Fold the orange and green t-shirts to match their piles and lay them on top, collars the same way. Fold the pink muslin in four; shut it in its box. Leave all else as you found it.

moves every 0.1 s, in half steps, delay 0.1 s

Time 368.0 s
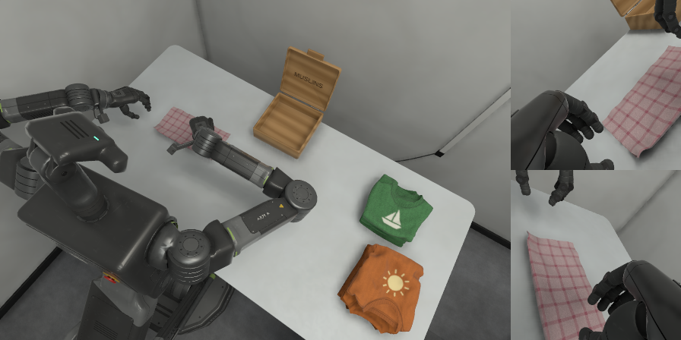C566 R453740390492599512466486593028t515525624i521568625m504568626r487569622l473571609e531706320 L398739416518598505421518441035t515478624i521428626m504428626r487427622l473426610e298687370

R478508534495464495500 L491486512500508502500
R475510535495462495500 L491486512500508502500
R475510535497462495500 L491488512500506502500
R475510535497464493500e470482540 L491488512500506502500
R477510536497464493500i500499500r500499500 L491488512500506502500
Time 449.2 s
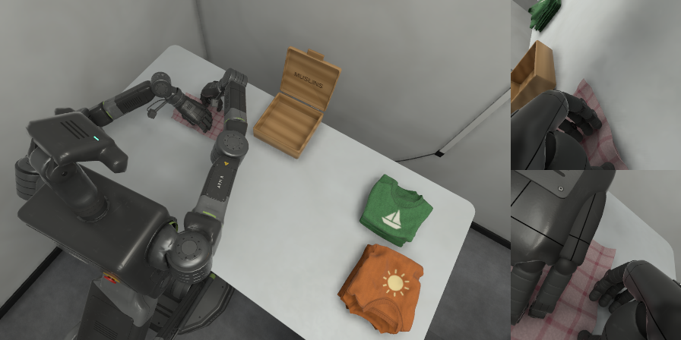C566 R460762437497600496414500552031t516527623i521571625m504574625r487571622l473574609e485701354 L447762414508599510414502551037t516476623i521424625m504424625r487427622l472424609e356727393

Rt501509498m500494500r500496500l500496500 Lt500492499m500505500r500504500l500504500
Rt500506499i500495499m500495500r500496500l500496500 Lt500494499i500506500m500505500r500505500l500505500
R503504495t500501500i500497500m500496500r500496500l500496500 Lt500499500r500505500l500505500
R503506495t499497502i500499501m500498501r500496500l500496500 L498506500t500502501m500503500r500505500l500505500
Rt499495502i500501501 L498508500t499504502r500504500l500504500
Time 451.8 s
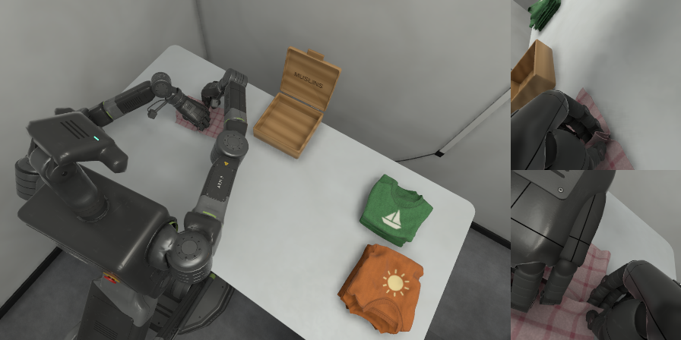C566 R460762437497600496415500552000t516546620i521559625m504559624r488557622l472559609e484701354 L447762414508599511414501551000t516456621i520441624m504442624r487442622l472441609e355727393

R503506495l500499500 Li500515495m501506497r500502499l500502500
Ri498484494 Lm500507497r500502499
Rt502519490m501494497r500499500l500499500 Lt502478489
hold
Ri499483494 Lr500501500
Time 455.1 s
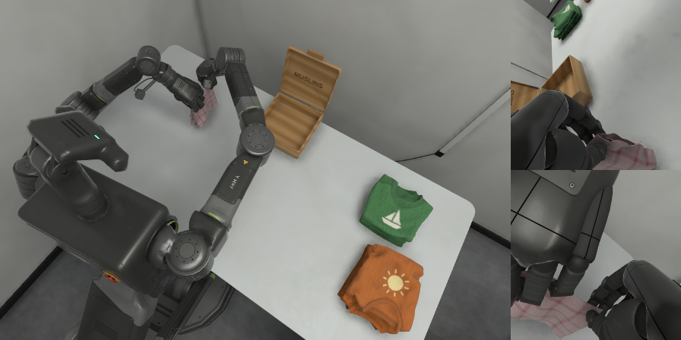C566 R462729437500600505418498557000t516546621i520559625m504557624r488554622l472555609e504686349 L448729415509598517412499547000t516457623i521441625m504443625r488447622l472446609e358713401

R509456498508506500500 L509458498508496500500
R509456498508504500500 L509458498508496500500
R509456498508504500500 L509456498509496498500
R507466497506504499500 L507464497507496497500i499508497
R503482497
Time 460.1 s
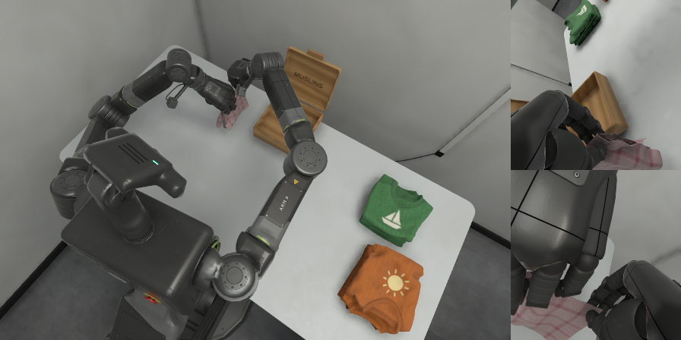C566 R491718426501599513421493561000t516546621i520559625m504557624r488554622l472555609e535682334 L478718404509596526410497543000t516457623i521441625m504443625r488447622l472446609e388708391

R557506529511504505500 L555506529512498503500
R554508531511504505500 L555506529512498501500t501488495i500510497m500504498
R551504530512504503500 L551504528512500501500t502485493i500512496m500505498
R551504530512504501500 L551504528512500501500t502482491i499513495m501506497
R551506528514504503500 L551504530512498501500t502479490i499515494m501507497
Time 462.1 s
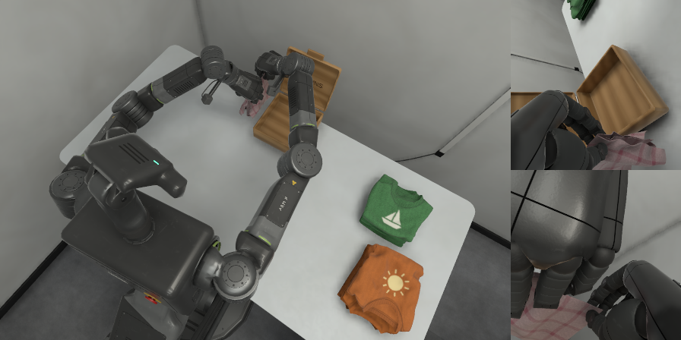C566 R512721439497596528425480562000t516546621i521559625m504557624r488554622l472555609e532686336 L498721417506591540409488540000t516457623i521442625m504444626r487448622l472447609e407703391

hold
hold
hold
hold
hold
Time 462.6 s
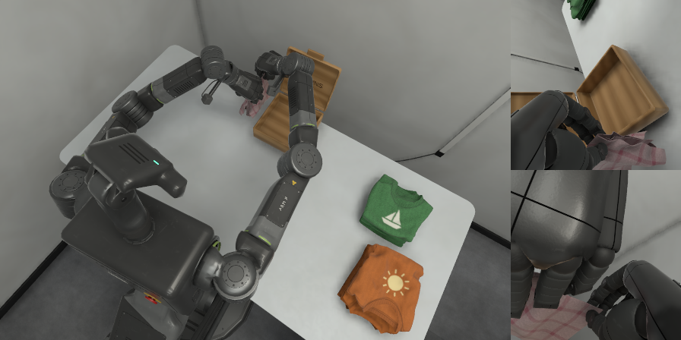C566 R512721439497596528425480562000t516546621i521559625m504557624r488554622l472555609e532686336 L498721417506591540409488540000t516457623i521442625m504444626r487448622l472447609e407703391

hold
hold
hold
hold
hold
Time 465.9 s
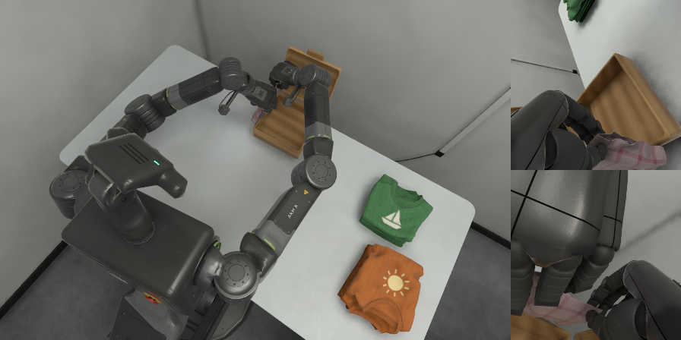C566 R526727432495596529425477562000t516546621i521559625m504557624r488554622l472555609e543692328 L512727410504591541410486540000t516457623i521442625m504444626r487448622l472447609e418705388

R527516481 L527516481502500500500
R527516481 L527516481
R527516481 L527518481
R527518481502500500500 L527518481
R525516481502500502500 L525516481500500502500
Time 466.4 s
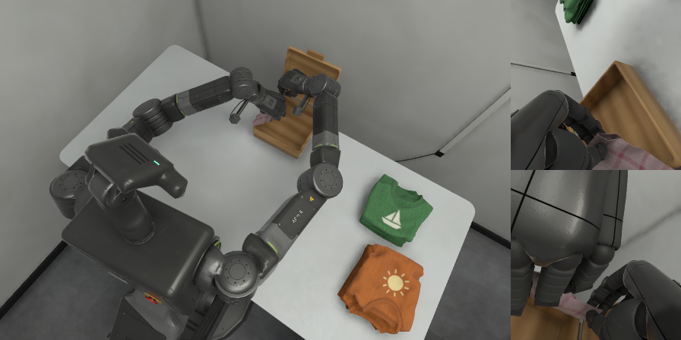C566 R533732428495595529425477562000t516546621i521559625m504557624r488554622l472555609e547695324 L519732405504591542410485540000t516457623i521442625m504444626r487448622l472447609e425706385

R524516483 L525516481
R522516483 L522516483502500500500
R522516483 L522518483
R522516483502500500500 L522516485
R522516483 L522514485502500500500
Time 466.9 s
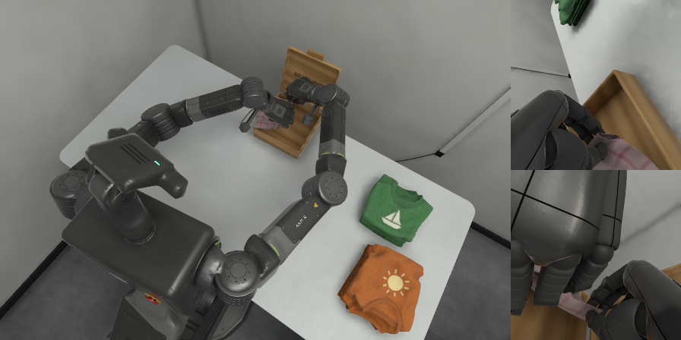C566 R540737423494595530425476562000t516546621i521559625m504557624r488554622l472555609e550699320 L526737401503591542410484540000t516457623i521442625m504444626r487448622l472447609e431707381

R522518483 L524516483e522488493
R524516485 L524516483e519480496
R520518486 L518516486500500500500t501488496i499510497m500505498e515480497
R513520489500500502500 L513520487t501490496i499509497m500504498e513484499
R513522489 L512522491r500501500e511486498
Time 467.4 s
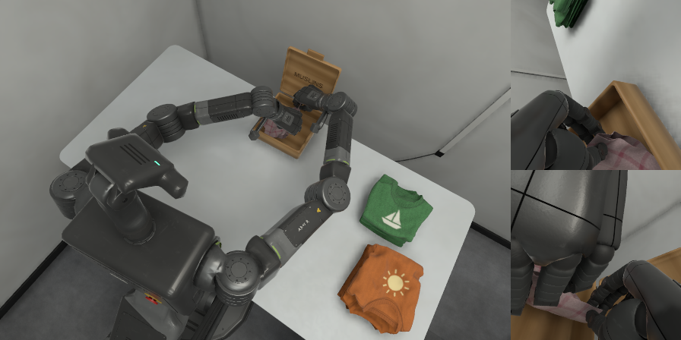C566 R546742420494595531425475562000t516546621i521559625m504557624r488554622l472555609e551701318 L532742397502590543410483540000t516457623i521442626m504444626r487448622l472447609e435703380

R513522489500500500500 L512522491t501489496m500505498r500502500e513486497
R513520489 L513520489e513486495
R513520489 L513520489e513488495
R508512494 L506512493e511494496
Li500510497
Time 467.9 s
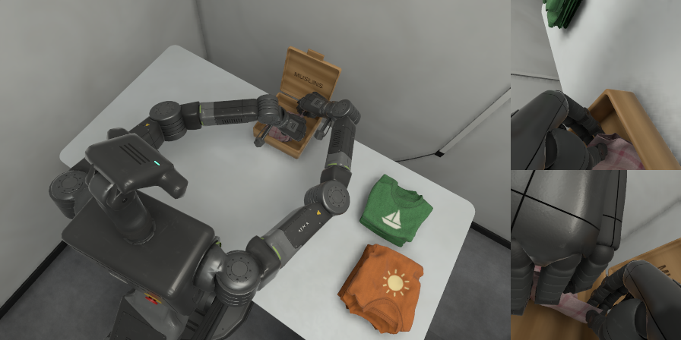C566 R550749417493595530425475562000t516546621i521559625m504557624r488554622l472555609e551704317 L536749395502590543410483540000t516457623i520442626m504444626r487449622l472447609e437700380

R496496499
L496498499
Ll501501500
hold
hold
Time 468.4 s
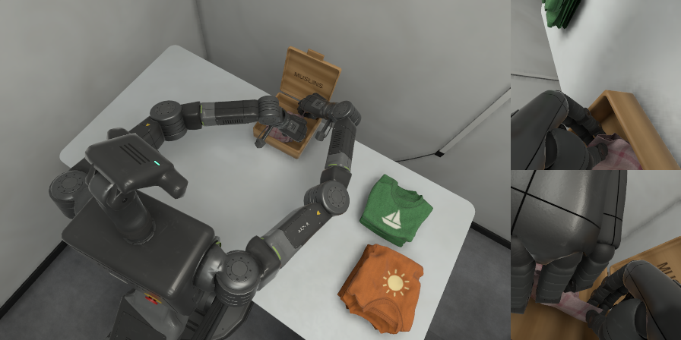C566 R550749417493595531425475562000t516546621i521559625m504557624r488554622l472555609e551704317 L536749395502590543410483540000t516458623i521442626m504444626r487449622l473448609e437700380

R494496499 L494496499
hold
hold
R498498500
L498498498
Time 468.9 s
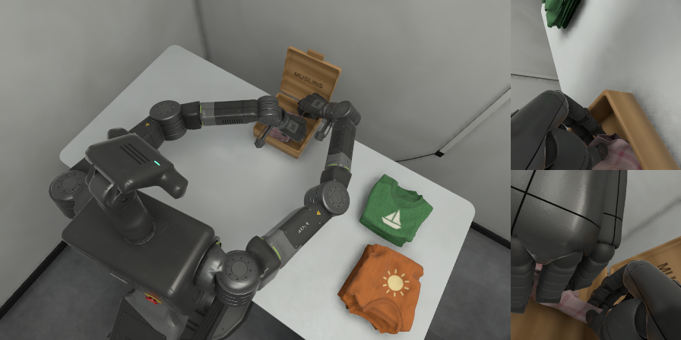C566 R550749417493595530425475562000t516546621i521559625m504557624r488554622l472555609e551704317 L536749395502590543410483540000t516458623i521442626m504444626r487449622l473448609e437700380

hold
Lr500501499
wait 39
R498498498 L501500496
R501502496 L503504495e509492496
R503504495 L505506495e511488496
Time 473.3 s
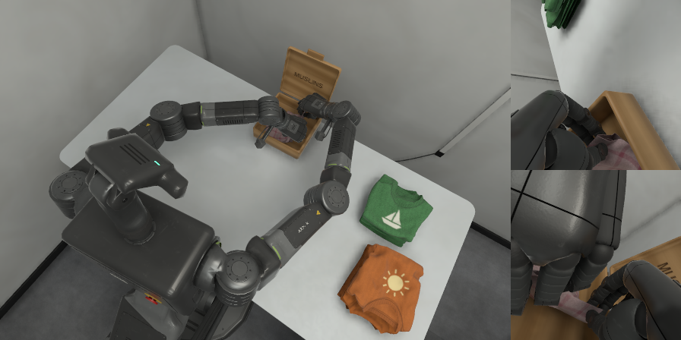C566 R550749417493595531425475562000t516546621i521559625m504557624r488554622l472555609e551704317 L537749394502590543410483540000t516458623i521442626m504444626r487449622l473448609e438700379

R503502495 L505502497e511488496
R501500496 L501500496
hold
R497498497
hold
hold
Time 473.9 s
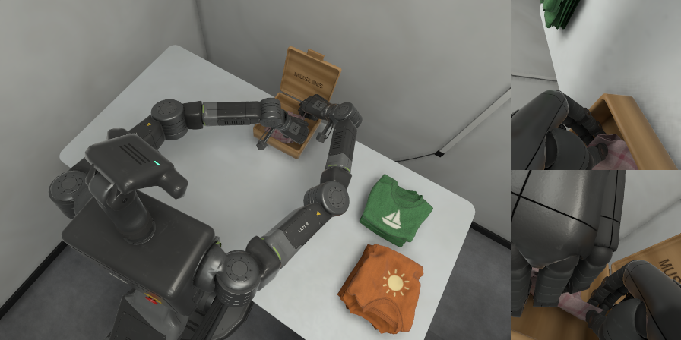C566 R551750417493595531425475562000t516546621i521559625m504557624r488554622l472555609e551704316 L538750394502590543410483540000t516458623i521442626m504444626r487449622l473448609e439698379

hold
Rt503521489
R498496498t501512494i500487495m500496498r500502500l500502500 Lt500493497i500507497m500503498r500498500l499498500e504492501
Rt500498501i500495499m500501500r500505500l500505500 L498496500t500503500i500501499m500498499r500493500l499493500
Rt499488503i500501500m500503501r500507500l500506500 Lt499506501l500494500
R498496498t499484503i500504500m500506501r500508500l500508500 Lt499513501i500494500m500492500r500490500l500490500
Rt499487503i500503500m500503501r500503500l500503500 L498494498t499508501i500497500m500497500r500496500l500495500
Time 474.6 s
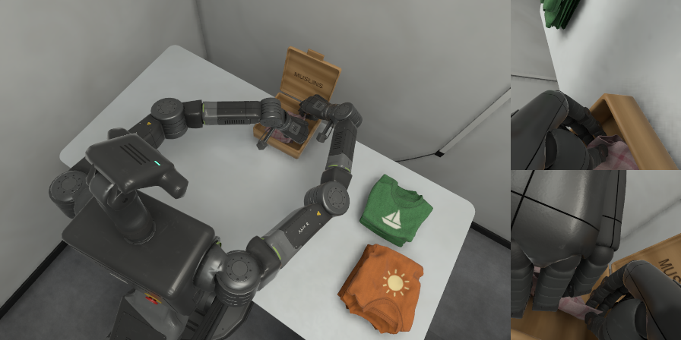C566 R551750417493595531425475562004t516540623i521559625m504559625r488559621l472561609e551704316 L538750394502590543410483540004t515461624i521443625m504443625r487443622l472442609e439697380

R498494498t499491501i500505500m500505500r500505500l500506500 Lt500509500i500493500m500493500r500493500l500493500
Rt500498500i500502500m500502500r500502500l500503500 L496494499t500502500i500498500m500498500r500497500
R497494497t500497500i500504500m500504500r500505500l500505500 L496494499t500504500i500495500m500495500r500494500l500494500
R497494497t500499500i500502500m500502500r500502500l500502500 Lt500502500m500498500r500497500
R497494497t500496500i500504500m500504500r500504500l500504500 L498494500t500504500i500495500m500496500r500496500l500496500
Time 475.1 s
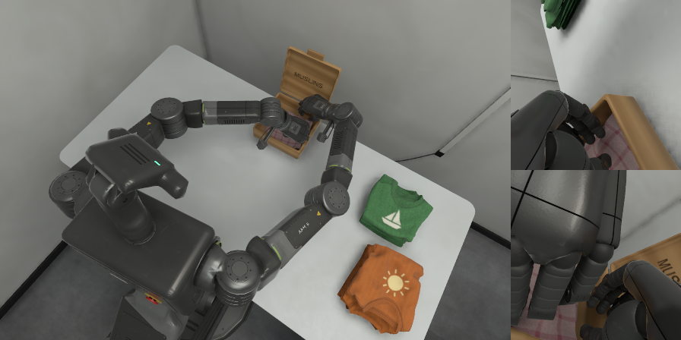C566 R551749416493595531425475562022t515528625i521565625m504565625r488566621l472568610e551704316 L538749394502590543410483540021t515471624i521436625m504435625r487434622l472433609e439697380

R498492498t500498500i500502500m500502500r500502500l500502500 L498492500i500498500
R498486498t500497500i500503500m500502500r500503500l500502500 L498488498i500498500r500498500l500498500
R499482496m500502500l500501500 L499482496t500502500i500499500m500498500r500498500l500498500
R497478495l500501500e507486497 L499478496
R497478495l500501500 L499478496i500499500
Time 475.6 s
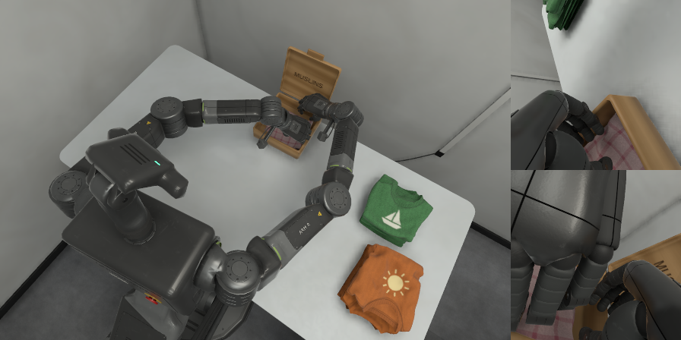C566 R552747416493595531425475562029t515525625i521569625m504569625r488569622l473571610e553703315 L538747394502590543410483540028t515475624i521432625m504431625r487431622l472429609e439695380

R499478496 L499480496
R499478496 L499478494
R500468492 L500468492
R499458487 L501458488e506468501
R499452485 L499454485e505456503
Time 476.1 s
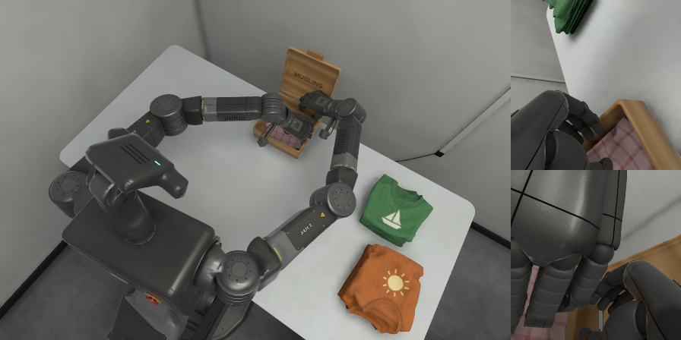C566 R552741415493595531425475562029t515525625i521569625m504569625r488570622l473571609e556700313 L538741392502590543410483540030t515475624i521431625m504431625r487430622l472428609e439691380

R499454485 L499454485e506460501
R499454485 L499454487
R501456486 L501458488
R498470491 L500472492
R497488495
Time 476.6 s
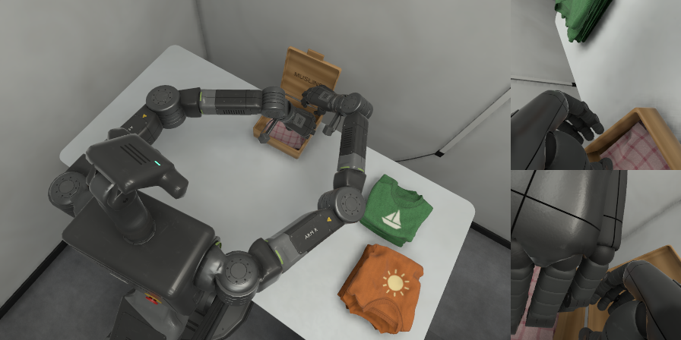C566 R553730411493595531425475562029t515525625i521569625m504569625r488570622l473571609e559696309 L539730389502590543410483540030t515475624i521431625m504431625r487430622l472428609e440683381

L496496499
hold
hold
hold
R498480491498506498500t500499500i500501500m500501500r500501500l500501500 L467486503492494498500t500502500i500498500m500498500r500498500l500498500
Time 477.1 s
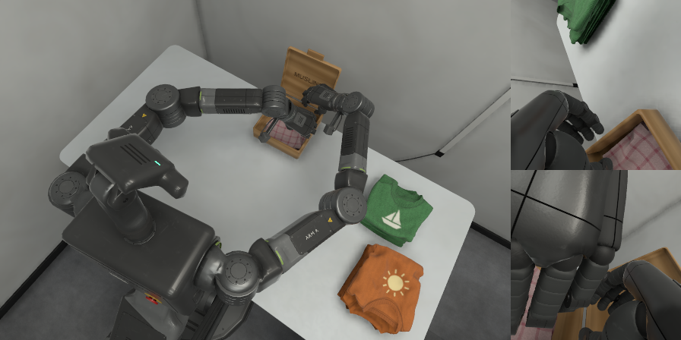C566 R553729411493595531425475562029t515525625i521569625m504569625r488570622l473571609e559696309 L539729389502590543410483540030t515475624i521431625m504431625r487430622l472428609e440683381

R497462485497514497500t500498500i500502500m500502500r500502500l500502500 L435474508485490494500t500503500i500497500m500497500r500497500l500497500
R496450483497516497500 L415466513484486490500t500503500i500497500l500497500
R494452482496516499500t500498500i500502500r500502500l500502500 L415468511484488490500t500503500i500497500m500498500r500498500l500497500
R500452482496518499500m500501500e517470477 L418468510481488492500t500503500i500497500m500498500r500498500l500497500e414500534
R500454484496518499500t500498500i500502500m500501500r500502500l500502500 L422470509481488492500t500503500m500497500r500497500e418498526
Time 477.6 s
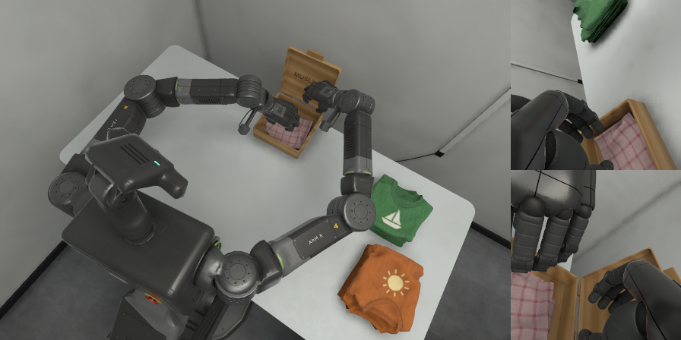C566 R553719407499596528434478572034t515523624i521571625m504571625r488572622l473574610e564690303 L520722391505595530406495532037t515479624i521427625m504427625r487427622l472424609e419684391

R491458488496522501500i500501500m500501500 L427474514485486494500i500498500
R481464494497528505500t501498500i500502500m500502500l500502500 L432482517486484499500t501502500i500498500m500498500r500498500l500498500
R478466497496532507500i500501500r500501500 L436486520487484503500
R478466497496534507500t500498500i500502500m500502500r500502500l500502500 L438486519487486503500t500502500i500498500m500498500r500498500l500498500
R476464497496534507500i500501500r500501500 L438484519487486501500
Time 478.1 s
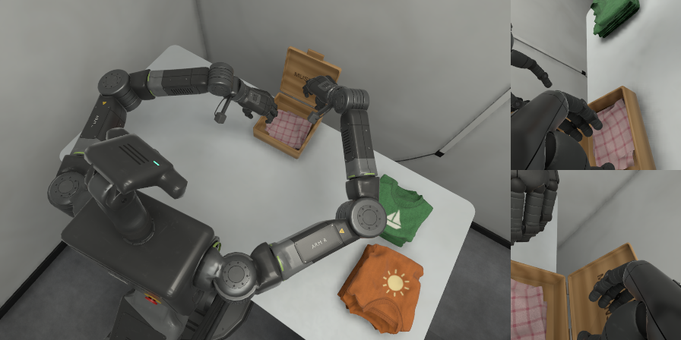C566 R549709406501597524456479587038t515520624i521574625m504574625r488574622l473576610e567684298 L503718395503598519402499520043t515482624i521424625m504424625r487424622l472421609e402684395

R478464497496532507500t500498500i500501500m500501500r500502500 L436486518487486501500t500502500l500498500
R478466497497532505500i500501500m500501500r500501500l500501500 L436486518487484501500
R478466497497534505500t500498500i500502500m500502500r500502500l500502500 L436486520487484501500t500502500i500499500m501499500r500498500e445496500
R478464497496534507500r500501500 L436486520487486501500e445494498
R478464497496532507500t500498500r500502500 L436486518487486501500t500502500i500498500m500498500l501498500e446496496
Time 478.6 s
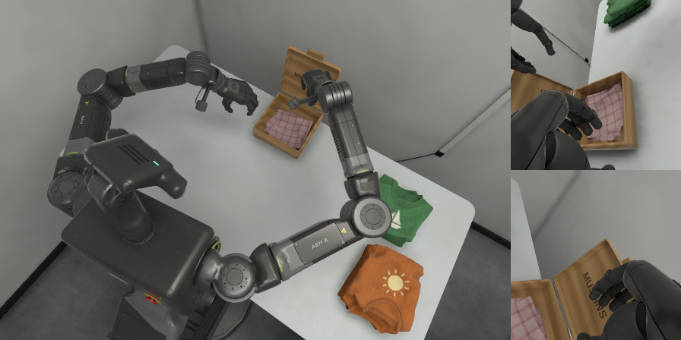C566 R544701405502598521485480597043t515518624i521576625m504576626r488576622l473579610e567677298 L487715400501600508400500506047t515484624i521422625m504422625r487421622l472420609e387683395

R476466497496532507500i500501500m500501500r500501500 L436486518487486501500
R478468497496532507500 L441486517487486501500
R486478497497520503500 L463490510491490502500
L487496503
R500498498
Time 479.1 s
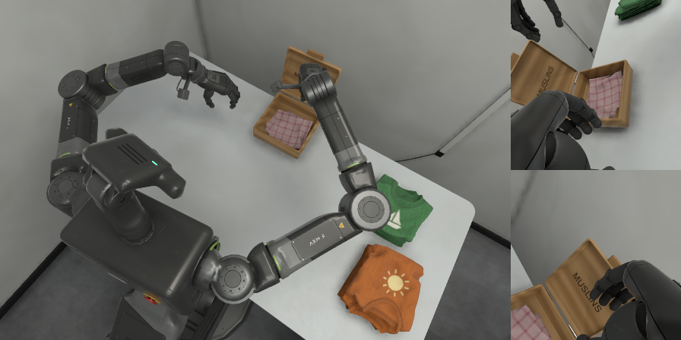C566 R540695405502598518506482598045t515517624i521577625m504577626r488577622l473579610e565672300 L476713404500600499400500497050t515485624i521421625m504421625r487421622l473418609e377683394

Re500494500 L500498498
hold
hold
hold
R502492519502506500500 L490496500500502498500
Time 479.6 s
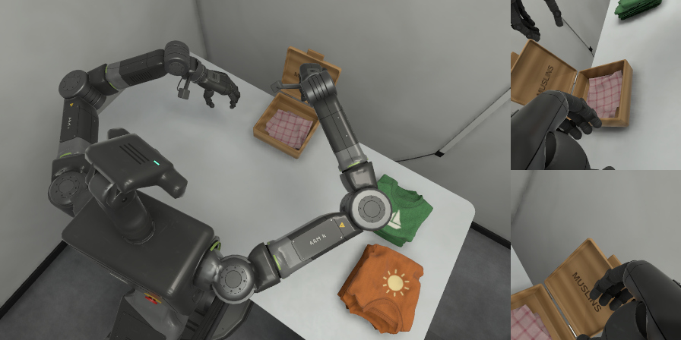C566 R541695405502598518505482598045t515517624i521577625m504577626r488577622l473579610e565672300 L476712404499600500400499497050t515485624i521421625m504421625r487421622l473418609e377683394

R507488543504512501500 L481496504500504498500
R506484555506514499500 L476498507500506500500
R506482555509514498500 L476498505500506500500
R508482553509516498500 L477496503500506500500
R509482551506516499500 L477494503
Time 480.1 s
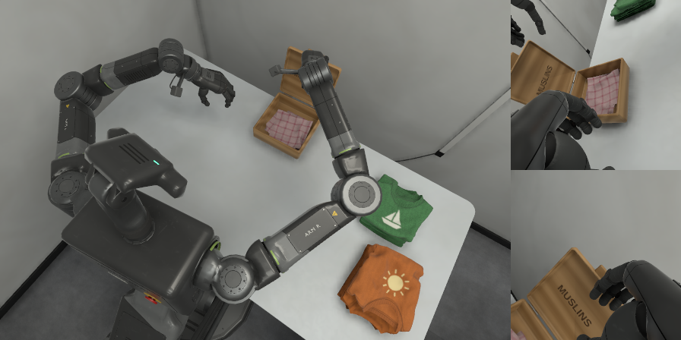C566 R543692418504597522517477596045t515517624i521577625m504577626r488577622l473579610e559670310 L470712405500600500400500501050t515485624i521421625m504421625r487421622l473418609e373684393

R509484551506514499500 L477494503500504500500
R508484553509514498500 L476496505500506500500
R508484553509514498500e460486542 L476496505500506498500e483496494
R509484551507516497500 L479496503500506498500
R514490546507516497500 L479494503502504500500
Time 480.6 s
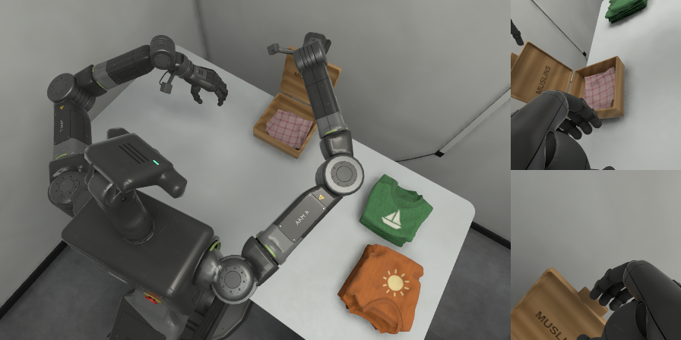C566 R546688433508596527529472591045t515517624i521577625m504577626r488577622l473579610e549667321 L465711407501600500400501506050t515485624i521421625m504421625r487421622l473418609e368684392

R520502539507516497500 L479496503500504502500
R524506538505516497500 L481494504500504500500
R524506538504516499500 L481494504500504500500
R522506538505516497500 L479494503500506500500
R521504534507514497500 L481494504
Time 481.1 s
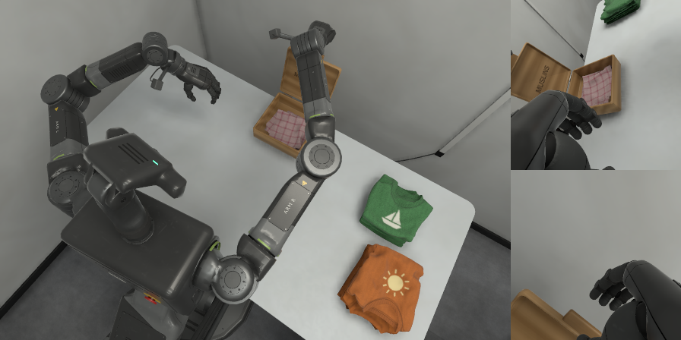C566 R552689444514595529542468585045t515517624i521577625m504577626r488577622l473579610e538668331 L459711408501600500401501510050t515485624i521421625m504421625r487421622l473418609e365684391

R514502520504510499500 L487494501500502500500
hold
hold
hold
hold
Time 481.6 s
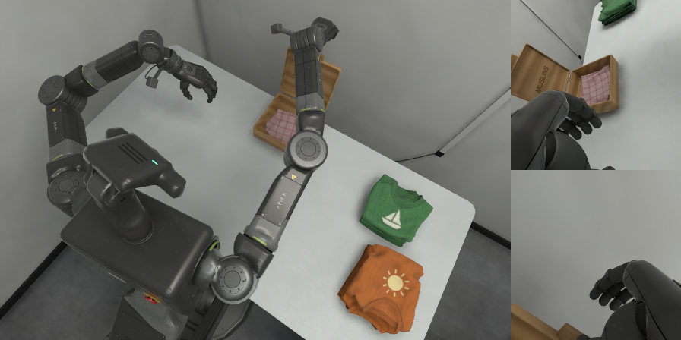C566 R554690447516594530545466583045t515517624i521577625m504577626r488577622l473579610e533668334 L458710409501600500401501511050t515485624i521421625m504421625r487421622l473418609e363684390

hold
R501498494 L502498498
R501498494
hold
L501498496
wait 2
R499506494t500503500i500498500m500499500r500498500l500499500 L500498498
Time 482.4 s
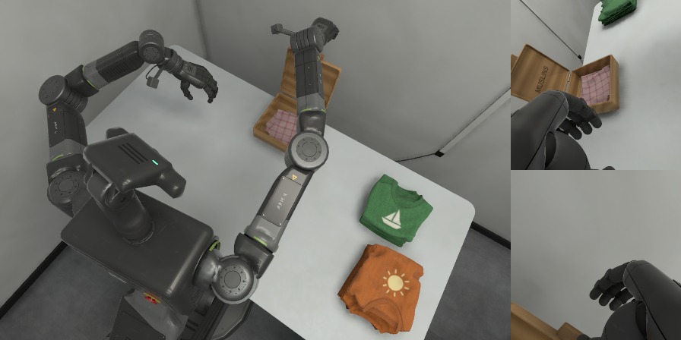C566 R554690446516594530545466583045t515517624i521577625m504577626r488577622l473579610e534668334 L458710409501600500401501511050t515485624i521421625m504421625r487421622l473418609e364684390

R500516492500500498500t501508499i500496499m500498499r500496500l500497500
R502522490t500501500i500499500m500499500
R502522492t500507499i500497500m500497500r500496500l500496500
R500522492t499500500i500499500m500498500r500498500l500499500
R500522492t500503500i500495500m500495500r500497500l500497500
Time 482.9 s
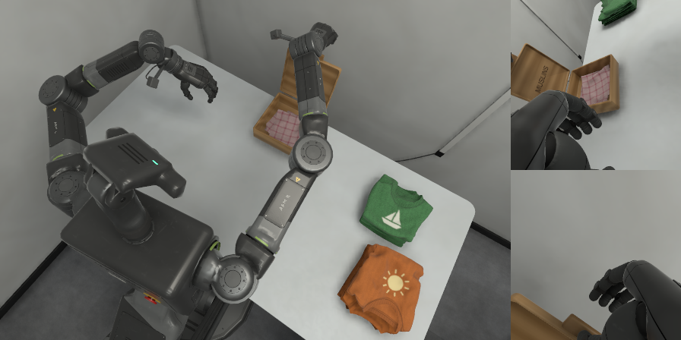C566 R554695445516594530545466583037t515523624i521574625m504575625r488573622l473575610e537671332 L458710409501600500401501511050t515485624i521421625m504421625r487421622l473418609e364684390

R500520492t500500501i500499500m500499500l500497500
R500518492t501509498i500495499m500498499r500498500
R502512492t501506499i500498500r500497500l500497500
Rt500507499i500497500m500498500r500496500l500496500
R500500498
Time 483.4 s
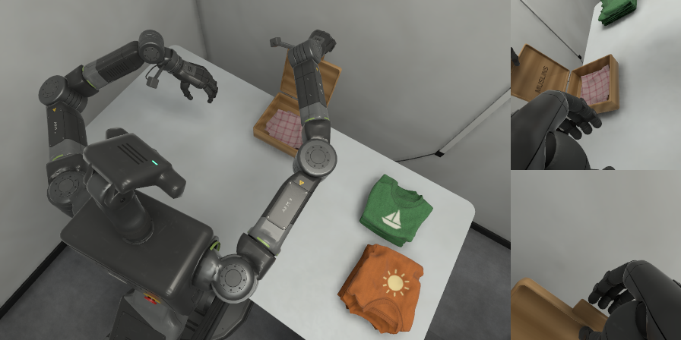C566 R553700444516594530545466583028t516527623i521569625m504571624r488569622l473571610e540673330 L458710409501600500401501511050t515485624i521421625m504421625r487421622l473418609e364684390

Rr500498500l500497500
Rt499495501i500501500m500499500r500503500l500503500
hold
R501496496t500497500i500500501m500498500r500502500l500502500
R496494489t501500500
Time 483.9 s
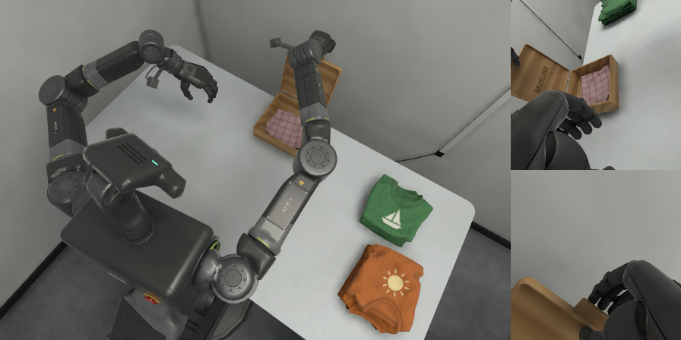C566 R553700444516594530545466583030t515524624i521569625m504570625r488569622l473571610e539673331 L458710409501600500401501511050t515485624i521421625m504421625r487421622l473418609e364684390

R492492482t500502500i500498500m500498500r500498500l500498500e515490487
R489490477t500505499m500499500
R491490477t500508499i500497499m500499500
R488492479t500501500i500499500m500501500
R490494479t500503500i500497500m500499500
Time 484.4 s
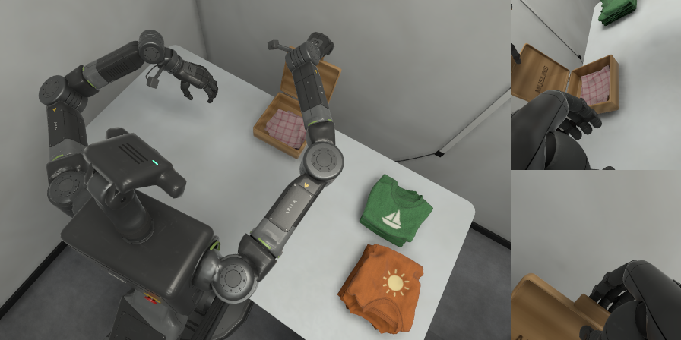C566 R551698440517594530545466583022t515530624i521567625m504567625r488568622l473570610e544671327 L458710409501600500401501511050t515485624i521421625m504421625r487421622l473418609e364684390

R488496479t500497501i500501500
R489496477
R489496477i500501500
R490496479r500499500l500499500
R488496479i500499500
